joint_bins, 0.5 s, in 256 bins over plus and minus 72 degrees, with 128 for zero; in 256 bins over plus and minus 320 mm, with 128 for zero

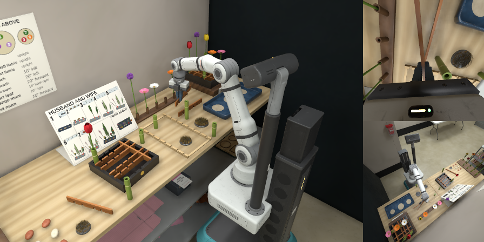R joints 10 25 86 0 68 61, 614 -100 114, 1 0 -100, -95 -32 -1, 7. Torso joints 296. Base. Camera -425 988 1034, 56 -59 -58, -74 -67 -2

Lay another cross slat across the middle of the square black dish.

113 110 130 128 144 72 0 128 128 128 128
